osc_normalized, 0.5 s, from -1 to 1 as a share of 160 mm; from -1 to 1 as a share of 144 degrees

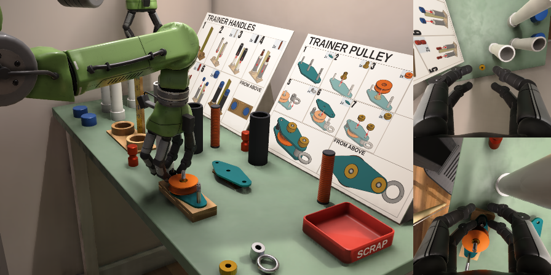R 337 5 44, -9 8 -99, 71 70 0, 20, tips 18 -19 147, 18 17 146, -18 18 146, -18 -19 146. L 286 592 193, 1 -4 -100, -98 -20 0, 36, tips 18 26 147, 18 -26 147, -18 -26 147, -18 26 147. Base. Camera 325 -807 455, 10 92 -39, 99 -11 0

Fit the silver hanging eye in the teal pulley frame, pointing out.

[0.011, -0.093, 0.227, 0.000, 0.000, 0.042, 0.49, 0.000, 0.000, 0.000, 0.000, 0.000, 0.000, 0.000, 0.000, 0.000, 0.000, -0.001, -0.001, 0.000, 0.000, 0.000, 0.000, 0.000, 0.000, 0.43, 0.000, 0.000, 0.000, 0.000, 0.000, 0.000, 0.000, 0.000, 0.000, 0.000, 0.000, 0.000, 0.000, 0.000, 0.000]
